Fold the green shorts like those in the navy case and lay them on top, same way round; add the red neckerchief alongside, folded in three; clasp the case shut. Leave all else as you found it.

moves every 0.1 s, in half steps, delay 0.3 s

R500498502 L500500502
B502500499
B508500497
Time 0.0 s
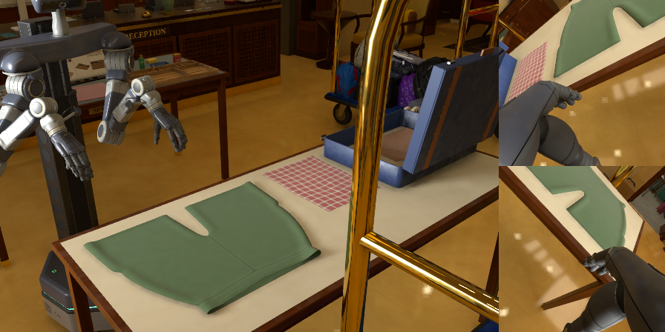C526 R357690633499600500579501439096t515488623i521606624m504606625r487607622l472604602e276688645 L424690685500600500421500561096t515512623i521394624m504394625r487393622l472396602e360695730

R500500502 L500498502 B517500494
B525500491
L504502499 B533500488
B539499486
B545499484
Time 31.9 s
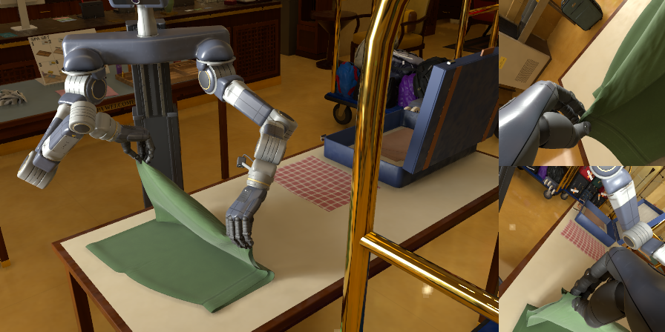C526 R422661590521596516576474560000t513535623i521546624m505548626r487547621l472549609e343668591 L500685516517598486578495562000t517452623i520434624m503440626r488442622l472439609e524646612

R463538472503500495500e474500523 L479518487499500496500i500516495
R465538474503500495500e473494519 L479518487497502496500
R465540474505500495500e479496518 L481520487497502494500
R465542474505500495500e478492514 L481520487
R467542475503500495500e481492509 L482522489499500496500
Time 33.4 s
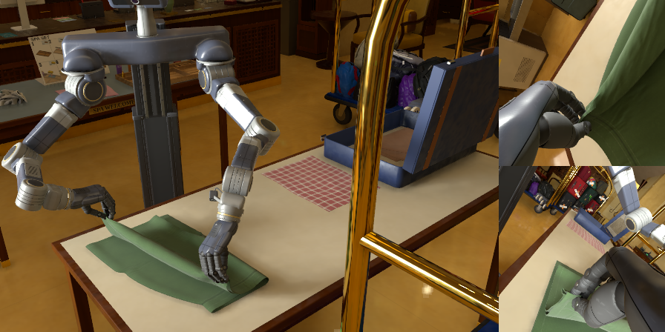C526 R396695570535589528570455555000t513535623i521546624m505548626r487547621l472549609e326667605 L485702505528594482578489561000t518452623i520434624m503440626r488442622l472439609e511649603

hold
hold
R503498504 L501498504
L503498506
hold
hold
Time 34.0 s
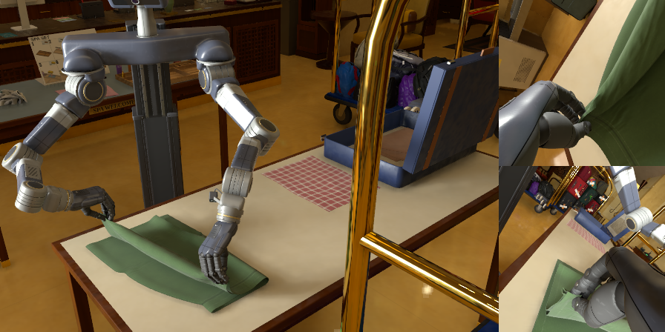C526 R396696570535590527570456556000t513535623i521546624m505548626r487547621l472549609e327667605 L485703505528594482578489561000t518452623i520434624m503440626r488442622l472439609e510649603

hold
hold
R507488507 L503494504
R515476514498500502500 L507490507500500502500
R522462522497500505500 L514484512501500504500
R529454527497500505500 L517480513501500504500
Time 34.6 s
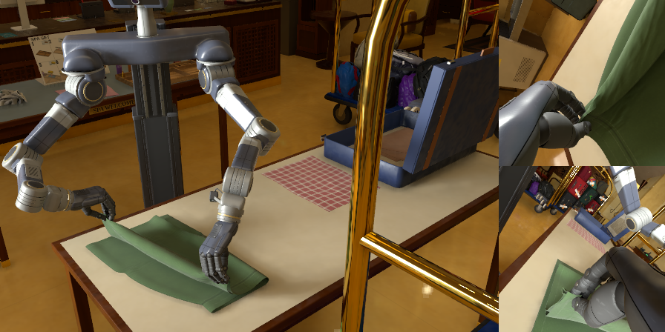C526 R396695570535590527570456556000t513535623i521546624m505548626r487547621l472549609e327667605 L485703506528594482578489561000t518452623i520434624m503440626r488442622l472439609e511649604

R532452529497500505500e496488491 L517480515501498504500
R534452529497500505500e496486487 L517480515503498506500
R534454531497500505500e499488484 L519482515503500506500
R536456532495500505500e503488483 L519480515501500504500
R536458532495500505500e505486481 L519480517501500504500
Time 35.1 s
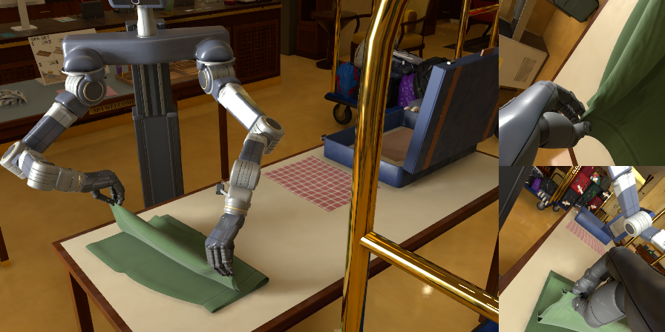C526 R404685576531592525572460557000t513535623i521546624m505548626r487547621l472549609e326666604 L489698508525595483578491562000t518452623i520434624m503440626r488442622l472439609e514649606

R536458532497502505500e506486477 L522482518503500506500
R539460534497502505500e509484472 L522482518501498506500
R539462536497500505500e513482469 L522482518501498506500
R541464535497500505500e516480467 L522482518
R541466535495500505500e520478464 L524482518501500504500
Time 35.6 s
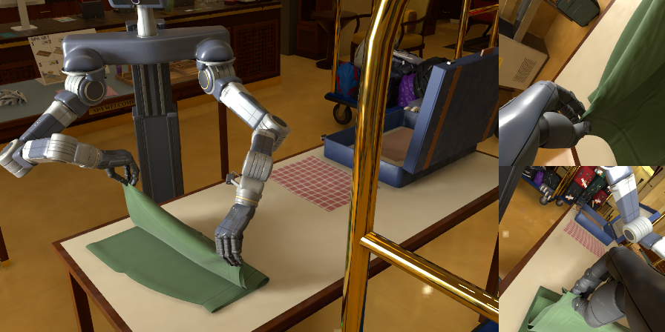C526 R414673584526594521574467558000t513535623i521546624m505548626r487547621l472549609e326662599 L495694512520597485579493561000t518452623i520434624m503440626r488442622l472439609e519648609

R541466535494500503500e522476462 L524482520501500504500
R541468537496500503500 L522484520503500504500
R543470537497500505500 L524484520503500504500
R543472537497500505500 L524484520501500504500
R544472539497500505500 L526484522501500504500
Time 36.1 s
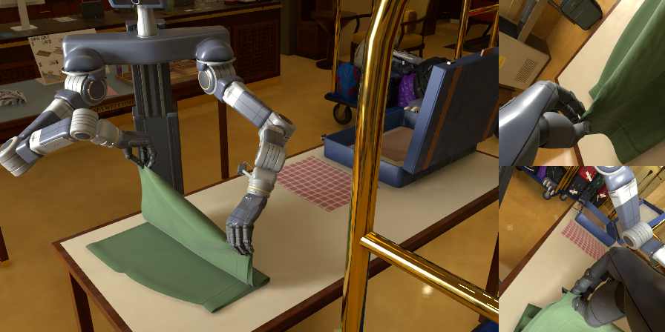C526 R425664593521596517576473559000t513535623i521546624m505548626r487547621l472549609e331656589 L501689517516598486578496562000t518452623i520434624m503440626r488442622l472439609e523648613

R544474539495500505500e541462458 L524486522501500504500
R544476539494500503500e544460462 L524486522501500504500
R543478537496500503500e549464465 L524486522501500504500
R536482530498500502500 L520488519
R524488522498502502500 L515492514500500502500
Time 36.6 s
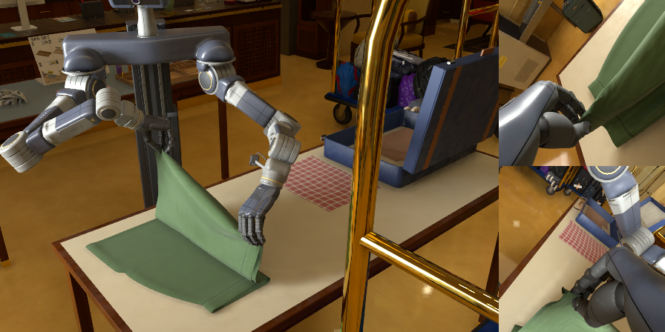C526 R437656602516598513577480561000t513535623i521546624m505548626r487547621l472549609e341647577 L508685522512598487579498562000t518452623i520434624m503440626r488442622l472439609e527649617

R510494512
hold
hold
L498498502
hold
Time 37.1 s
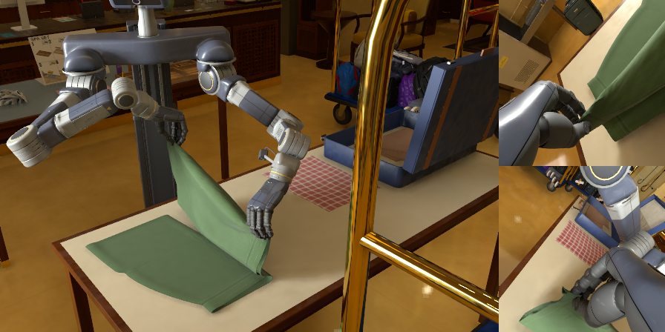C526 R445653608514598511578482560000t513535623i521546624m505548626r487547621l472549609e351640570 L512683525510599488579500562000t518452623i520434624m503440626r488442622l472439609e530649620

hold
hold
hold
hold
hold
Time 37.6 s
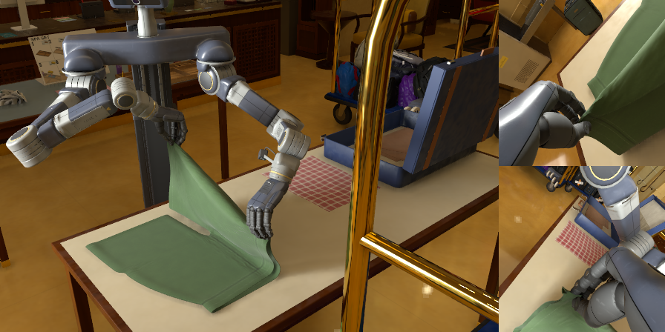C526 R445653608514598511578482560000t513535623i521546624m505548626r487547621l472549609e351640571 L512683525510599488579500562000t518452623i520434624m503440626r488442622l472439609e530649620

hold
hold
hold
hold
R489502496 L491500497
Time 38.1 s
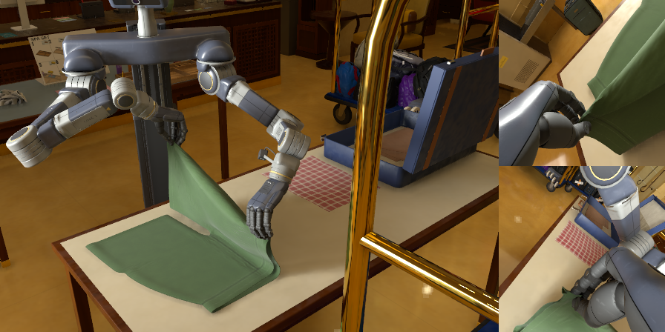C526 R445653608514598511578482560000t513535623i521546624m505548626r487547621l472549609e351640571 L512683525510599488579500562000t518452623i520434624m503440626r488442622l472439609e530649620

R479508487502498498500 L484502491
R468514481501498496500 L479504485500498498500
R461518476503500495500 L475506484499498496500e491490481
R461522474503500495500 L475508486499500494500
R461528474503500495500 L477508488
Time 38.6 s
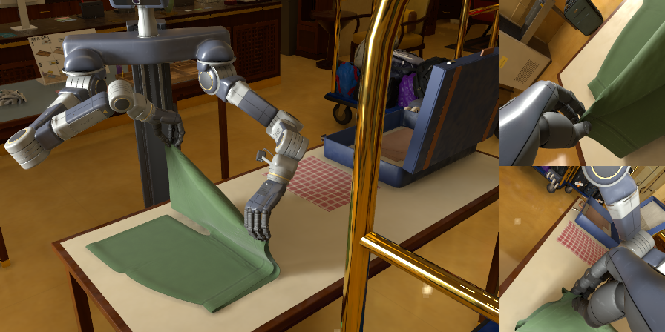C526 R442655606515598512577481561000t513535623i521546624m505548626r487547621l472549609e348642572 L510684524510599488579500562000t518452623i520434624m503440626r488442622l472439609e529649619

R465532476503500495500 L482510489499500496500
R468532477504500497500e468526534 L484512489
R469534477504500497500 L484512491499500496500
R469536477503500495500 L486512492
R470536479503500495500 L486512492497500496500
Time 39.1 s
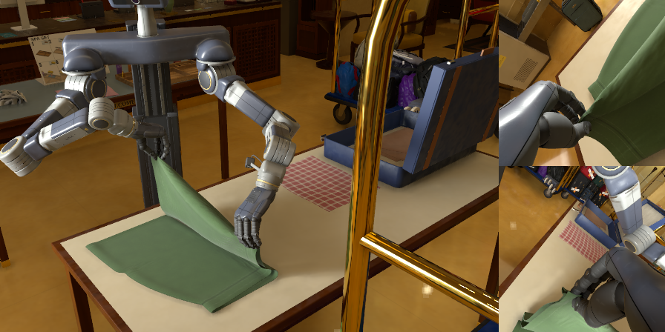C526 R432662599520597516576475560000t513535623i521546624m505548626r487547621l472549609e337653582 L504687520514598487578497562000t518452623i520434624m503440626r488442622l472439609e526648616

R470536479501500496500 L486514492
R472538479501500496500 L484514493500500498500
R472538481504500497500e487516529 L486514492499500496500
R472538479504500497500e488514526 L486514492
R472536479503500495500e490514526 L486514492497500496500
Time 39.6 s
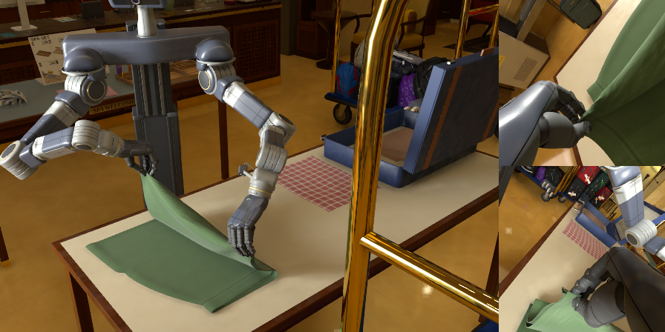C526 R424672592524595518575469559000t513535623i521546624m505548626r487547621l472549609e331661593 L501691517517598486578495562000t518452623i520434624m503440626r488442622l472439609e524649614

R472536479503500495500 L484514493
R469536477504500497500 L484514491499500496500
R469536477504500497500 L486514488499500496500
R469534477503500495500 L484514489499500496500
R469534477503500495500 L484516491499500496500
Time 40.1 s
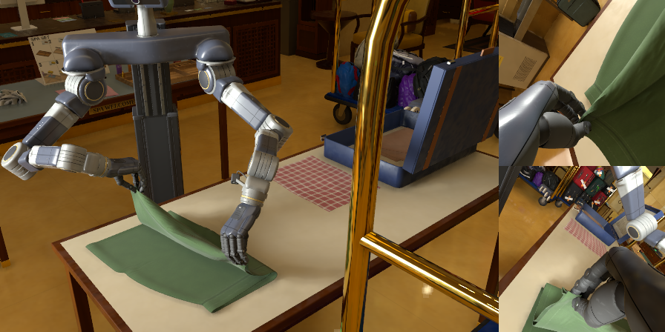C526 R416683586528593522573464558000t513535623i521546624m505548626r487547621l472549609e328666602 L497696514520597485578493562000t518452623i520434624m503440626r488442622l472439609e521650611

R470534479503500495500 L482516489499500496500
R469534477 L482516489499500496500
R469534477502500498500e498498498 L482516489499500496500
R469534477503500495500e499498496 L484516489499500496500
R469534477503500495500e503500495 L484516489
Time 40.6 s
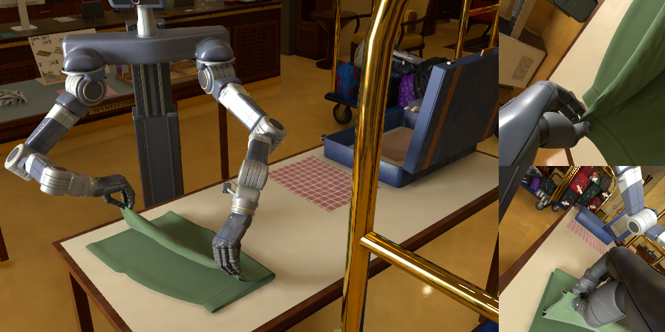C526 R408693580533591525572459556000t513535623i521546624m505548626r487547621l472549609e327669607 L492700510524596485578490562000t518452623i520434624m503440626r488442622l472439609e516650608

R469534477504500497500e505500493 L481516487497500496500
R469534477504498497500e506498489 L481518487499500496500
R469534477503500495500e508496486 L481518487499502496500
R472532479503500495500e508496486 L482516489
R477526484e507496484 L486514492499500496500
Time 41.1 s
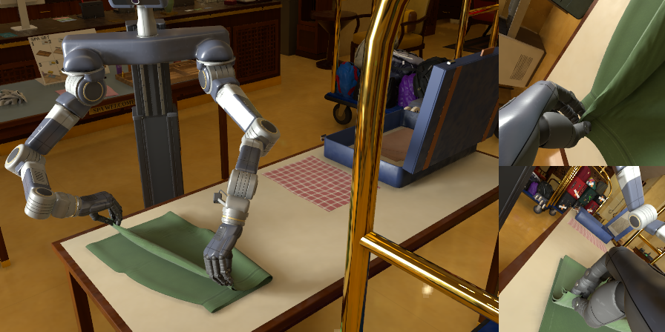C526 R399703573536589529570454555000t513535623i521546624m505548626r487547621l472549609e327669607 L487706506527595485578488562000t518452623i520434624m503440626r488442622l472439609e511650604

R484518489500500500500e506496487 L491510496
R491510496500500500500 L496504499
hold
hold
hold
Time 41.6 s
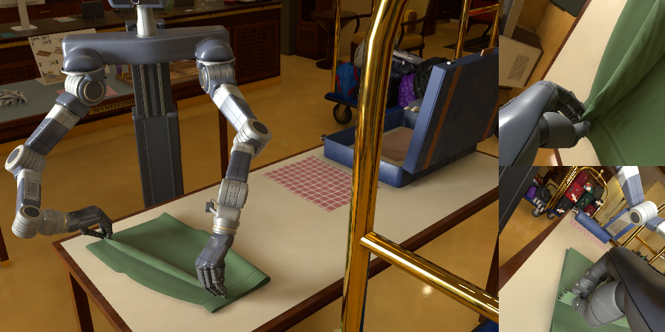C526 R393710568539587531568450554000t513535623i521546624m505548626r487547621l472549609e329669604 L483710503530594485578486561000t518452623i520434624m503440626r488442622l472439609e505649601

L500498502
Rt506532485i497483491m500490494r500502501l500502501 Lt502471482i500515495m501512494r500499500l500499500
R498498500t504516494i499500498m499503498r499509501l498509502 L498496500498500500500t500491493i500507498m501502497r500493500l500494501
R496498499497500505500t502493501i500519502m498522502r499519501l499519501 L496498501496500501500t498517501i500496501m501490499r500488500l500489501
R495496497495500507500t502483502i500525501m498523500r500520500l499523500 L496498501494500503500t497528502i501492501m501486500r500491499l501489500
R495496497495500507500t502479503i499520500m500518499r501519500l501517499 L496498499494500503500t497530502i501490501m500486500r500490500l501491499
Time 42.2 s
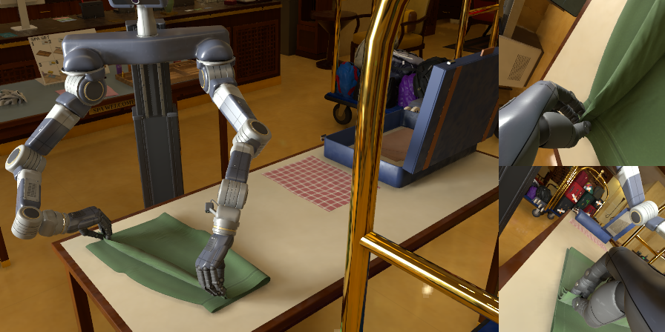C526 R393710568539587531568450554000t513535623i521546624m505548626r488547621l472550609e329669604 L483710503530594485578486561000t518452623i520434624m503440626r488441622l472439609e504649600

R496496499493500507500t501488501i500513499m500508498r501510499l502509499 L494498499494500503500t498517500i500495500m500493500r500494500l500494499
R496496499493500507500t500497500i500505500m500503500r500505499 L494498499494500503500t500505500i500499500m500499500
R493496497495502507500 L496498499494500503500
R493496497495502507500r500501500 L494498499494500501500
R493498497493500507500 L494498499494500501500t500499500
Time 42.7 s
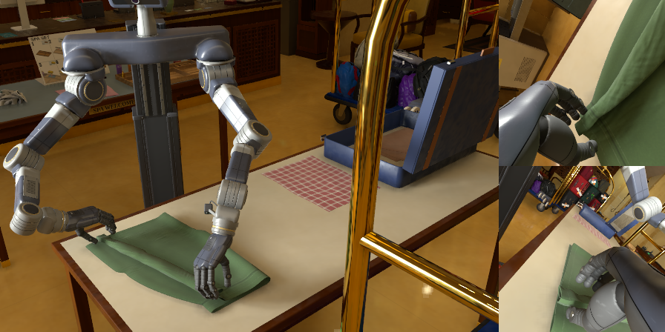C526 R391710566534590527571457556039t515519624i521572625m504573625r488573622l472575610e328667604 L482710502527594480578490562041t515482624i521425625m504425625r487426622l473425609e505651601

R495498497493500507500 L494498499494502503500
R496496499495500507500 L493498497494502503500
R496496499495500507500 L493498497494500503500
R495496497495500505500 L494498499494500503500
R495496497495500505500 L496498501494500501500
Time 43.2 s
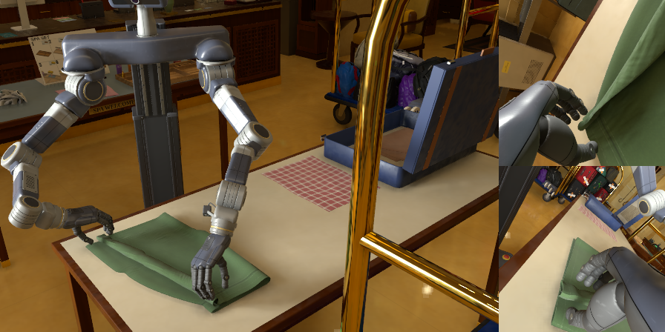C526 R389710565528594522574465558040t515519624i521574625m504574626r487575621l473576610e326666604 L480710501525594475578495562040t515481624i521426625m504426625r487425622l472423609e505652603

R496498499495500505500 L496498501494500501500
R498498500497500505500 L496498501
hold
L500498502
hold
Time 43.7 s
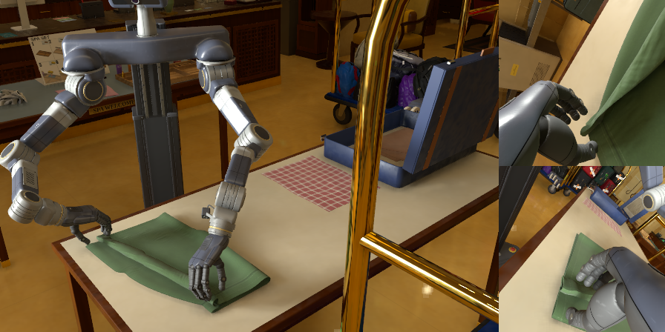C526 R387709563523596518575471559040t515519624i521574625m504574626r487575621l473576610e325665604 L478709499523593471579500562040t515481624i521426625m504426625r487425622l472423609e505654604

hold
hold
hold
R503498504
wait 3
R503500504496500503500t500493500i500507500m500507500r500508500l500508499 L501498504498500502500
R505502505491500508500t500484500i500516500m500516500r500516500l500516498e493492497
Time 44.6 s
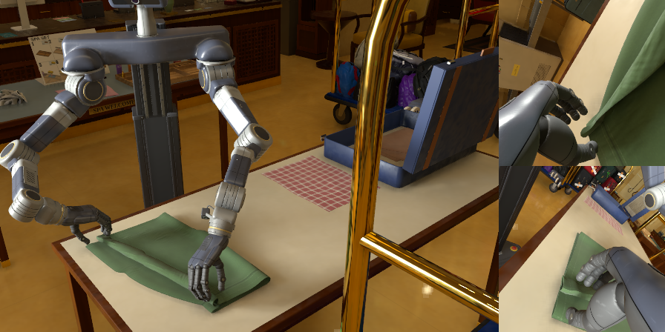C526 R387709563522596517576472559040t515519624i521574625m504574626r487575621l473576610e325664604 L478709499523593470579500562040t515481624i521426625m504426625r487425622l472423609e505654604

R507502507488500514500t500482500i500518500m500518500r500517500l500517497 L501500506497500505500
R510504508485500519500r500512500 L501500506495500505500
R510504508483500519500 L501500506495500505500
R510504508485500519500 L499500506497500507500
R510504508485502519500l500501500 L499500504497500507500
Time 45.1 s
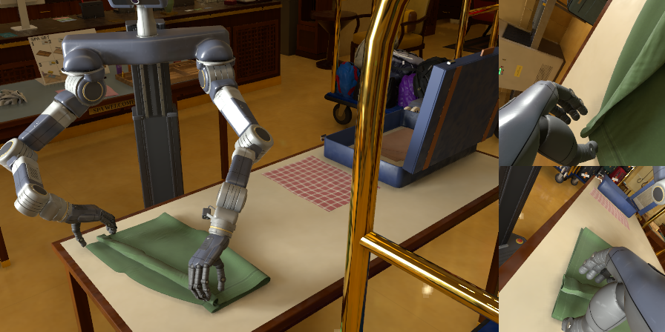C526 R388710564514598511578482561073t515503625i521591626m504591626r487592622l472593607e324663604 L478710499521593469579503562040t515481624i521426625m504426625r487425622l472423609e506655604

R510506508485500519500 L501500504495500505500
R509504506486500515500 L501500506
R507502507490500510500 L501500506498500502500
hold
hold
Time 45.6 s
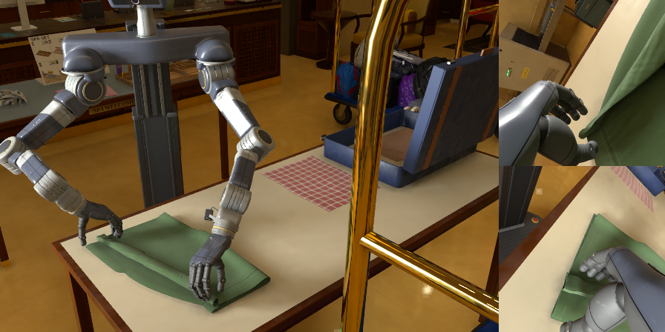C526 R390712565495600497579506561079t515500624i521594625m504594626r487595622l472596607e322662604 L478710500516592465578510562040t515481624i521426625m504426625r487425622l472423609e507658607

hold
hold
R497498496 L494498499498500500500
R492498491 L489498496
R487498484500500502500 L482500493498500500500
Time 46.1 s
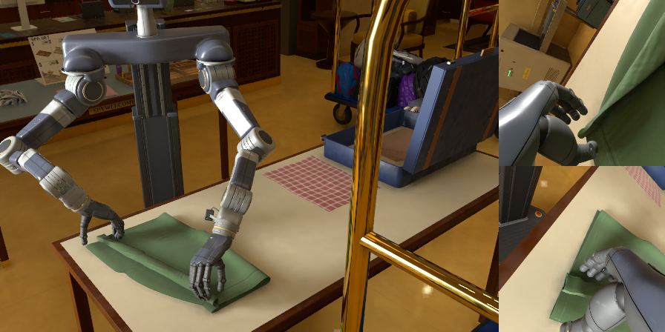C526 R390712565492599493579510561079t515500624i521594625m504594626r487595622l472596607e322661603 L478710500516592465578510562040t515481624i521426625m504426625r487425622l472423609e507659608

R484498478 L478500490496500501500
R483498475e500486486 L474498490e485492486
R484498477e500486486 L474498490496500501500e485490486
R484496477 L474498492
R484496477 L473500495496500501500
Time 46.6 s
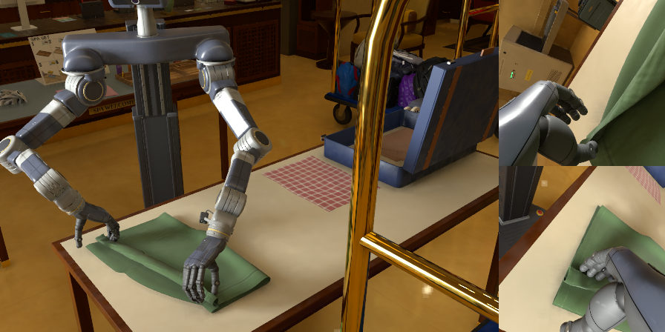C526 R387712561492599494579510561079t515500624i521594625m504594626r487595622l472596607e322660602 L473711498515592463578512561040t515481624i521426625m504426625r487425622l472423609e505659606

R485498474 L473498497
R487498474 L471498499498500500500
R491498473 L469498499498500500500
R497498472 L470498501498500502500
R501498471 L472498503
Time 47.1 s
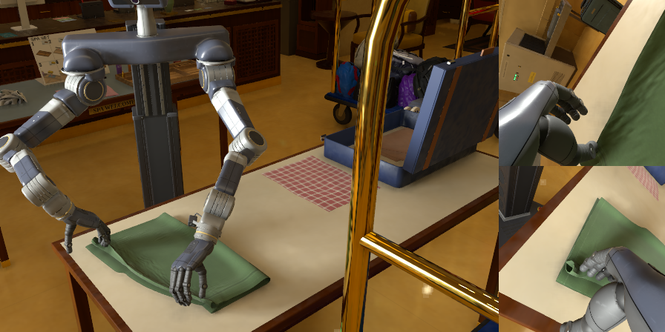C526 R383711553492599494579510561079t515500624i521594625m504594626r487595622l472596607e323657599 L465711495515591461578514561040t515481624i521426625m504426625r487425622l472423609e501658604

R503498471 L470498505
R505498471 L470496505498500500500
R505498473 L473496507
R505496473 L473498509498500502500
R507496472e519484472 L471498509
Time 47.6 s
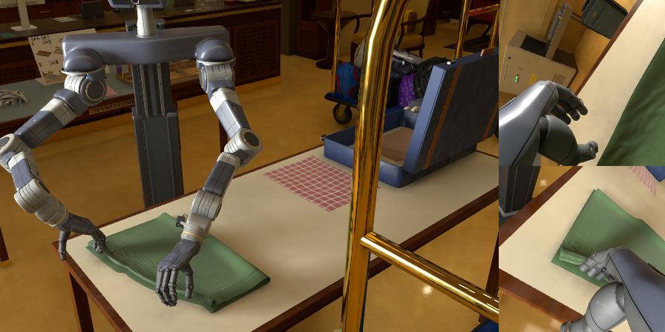C526 R382711545492599494579510561079t515500624i521594625m504594626r487595622l472596607e326655593 L457711495514590460578515561040t515481624i521426625m504426625r487425622l472423609e498658602

R507498472 L471496509
R507498472 L472496511498500502500
R506494477500502500500 L474494515498498502500
R504490479500504500500 L475492517500498502500
R501484482500504500500 L477486516502498502500
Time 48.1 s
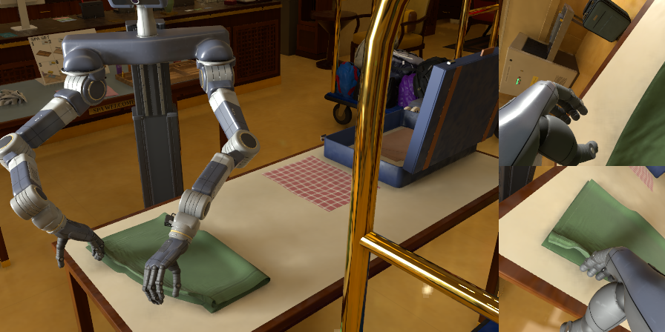C526 R383711536492599494579510561079t515500624i521594625m504594626r487595622l472596607e331652587 L449710496513590459578517561040t515481624i521426625m504426625r487425622l472423609e496659602

R501480486500504498500 L480480514503496504500e503492495
R502476487500506498500 L484474513503496504500
R502474489 L486474513502496502500
R501472492502504500500 L486472513502496502500
R501470494502504500500 L486470513503498504500
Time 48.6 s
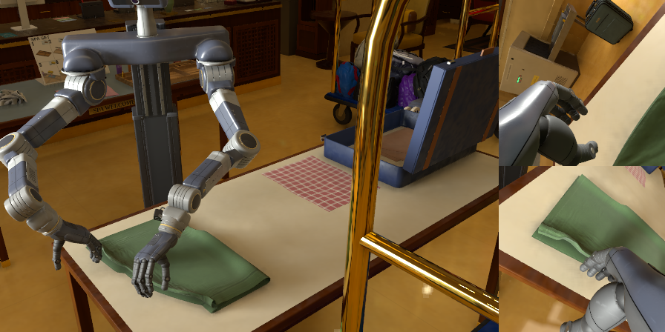C526 R384707530493600495581509558079t515500624i521594625m504594626r487595622l472596607e334650583 L442707500512591460576518563040t515481624i521426625m504426625r487425622l472423609e496659602

R501470496500504498500 L490470510503498504500
R502470498500504498500e499482492 L490470510502498502500
R500476500 L492476510502498500500
R500484502500502500500 L495482507500498502500
R500490502
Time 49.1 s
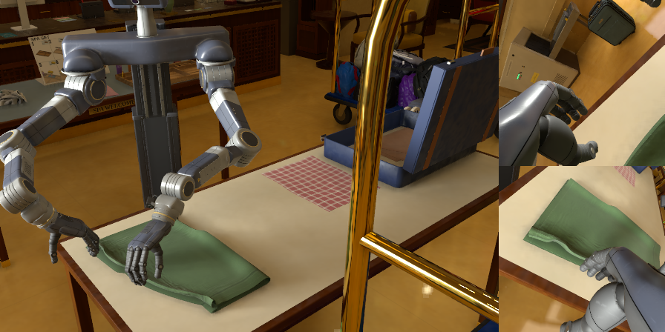C526 R384700528494600496583507555079t515500624i521594625m504594626r487595622l472596607e335647581 L438700502511592463573518566040t515481624i521426625m504426625r487425622l472423609e497657602

L501496504500500500500
hold
hold
R506494501500508500500 L511494516502492502500t500504500i500495500m500495500r500495500l500495500
R512488500502516500500 L524488530505486503500t500513500i500487500m500487500r500487500l500487500
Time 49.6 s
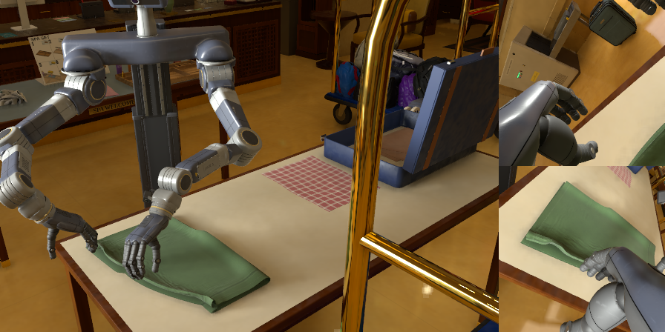C526 R384697528494600496584507554079t515500624i521594625m504594626r487595622l472596607e334644580 L437697503511592464573518566040t515481624i521426625m504426625r487425622l472423609e497656601

R518482501502524500500 L535484547507478505500t500519500i500481500m500481500r500483500l501485499
R522478500502530500500 L543480559507472507500r500486500
R524478500502534498500 L544478563510468508500l500494498
R527480501502534498500 L541480562510468508500e528518530
R527484501502534498500 L539486558509468506500
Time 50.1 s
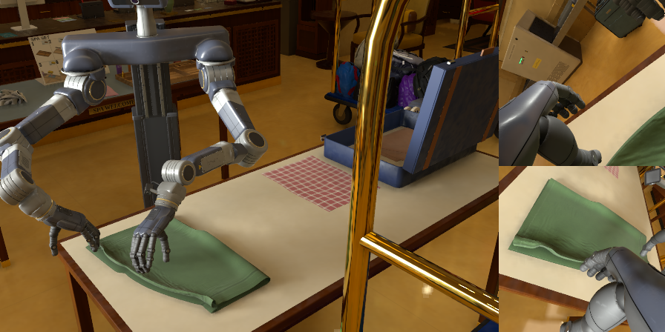C526 R386694527494600498591506541079t515500624i521594625m504594626r487595622l472596607e333645581 L443694511513594469563517576071t515496624i521409626m504410625r487410622l473408608e502659605

R529488501502534498500e491502508 L537490556511468506500
R531490501502534500500 L534490555511468506500
R531492503502534500500 L532492553509468506500
R531496505502532498500 L529494550510468508500
R531496505502532498500 L525498546508468509500
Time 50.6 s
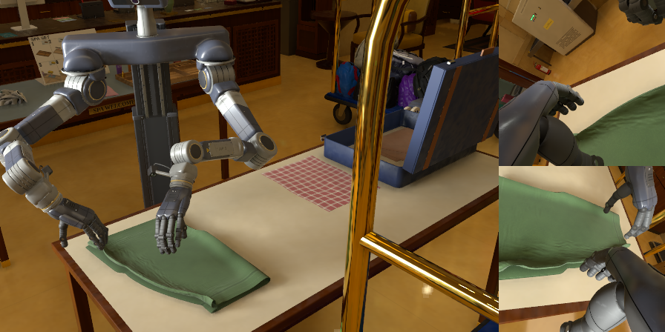C526 R394690527496600502599504510079t515500624i521594625m504594626r487595622l472596607e330646584 L454690527513597481536513592080t515501624i521406625m504406625r487406622l472404607e509666614

R533498504502532498500 L522500545506468509500
R536502506502530498500 L520502545504468509500
R538504505500530498500e502504500 L518504544502468510500
R540504507500530498500e502502500 L516506544502468510500
R540506509502528498500e506506499 L512508545504468509500
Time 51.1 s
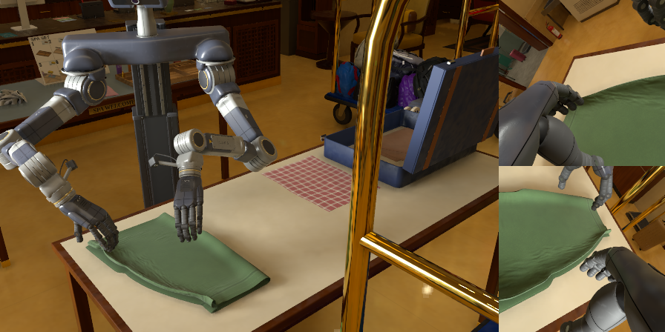C526 R403689527498600505598503479079t515500624i521594625m504594626r487595622l472596607e329649586 L461689540509599491505509599080t515501624i521406625m504406625r487406622l472404607e509672621

R543508511502528498500e511508496 L510510545504468509500
R545512510502530498500e513510496 L508512543502468510500
R547514512502530498500e515510495 L505514542502468510500
R547516514502530498500e519510493 L501516540502468512500
R545516512502530498500e521512492 L498518537502470510500
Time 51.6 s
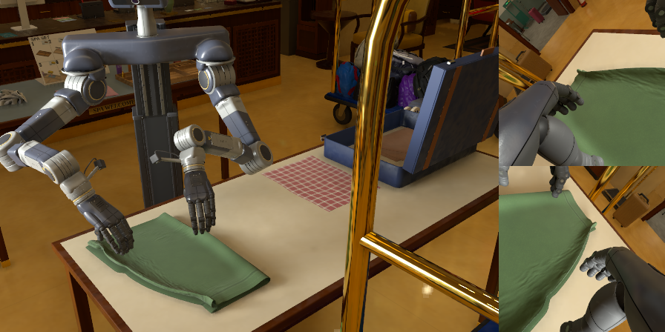C526 R414692528502600506588502453079t515500624i521594625m504594626r487595622l472596607e331650586 L464692552501600494473506596080t515501624i521406625m504406625r487406622l472404607e506679629

R539514511500524498500e521512492 L497516529503476508500
R528510509500516498500e515510495 L498512521503484506500
R515506505500508498500e509506496 L498506513500492502500
hold
L500500502500500500500
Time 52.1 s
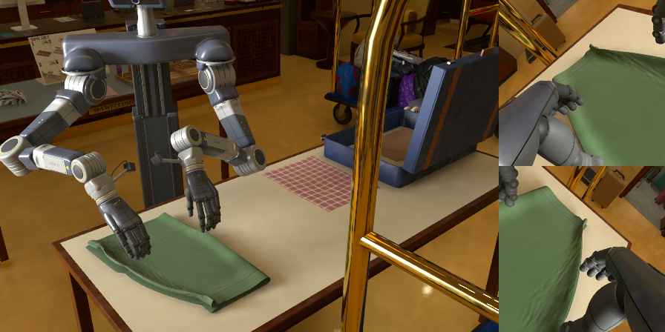C526 R426696531505600506573500432079t515500624i521594625m504594626r487595622l472596607e335653584 L464696561493600495448500586080t515501624i521406625m504406625r487406622l472404607e501684635

R498498502500500500500
L500498502
hold
hold
hold
hold
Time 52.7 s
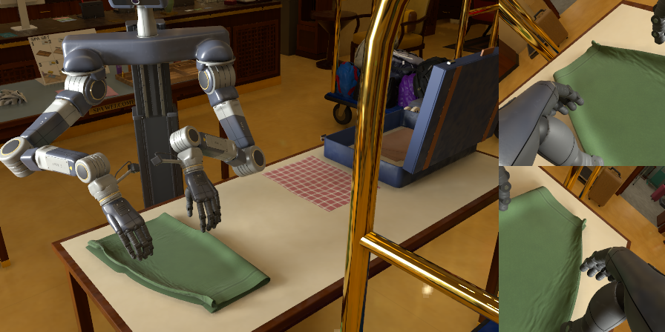C526 R427697531506600506572500430079t515500624i521594625m504594626r487595622l472596607e336654584 L464697562493600495446500584080t515501624i521406625m504406625r487406622l472404607e500685636

R501510504 L500510502
R503520506 L500522502
R505532507 L503534504e498508525
R505540507 L505540505e497510531
R506546509 L503546506e492512534
R508544509 L503544504
R505534507 L503536504
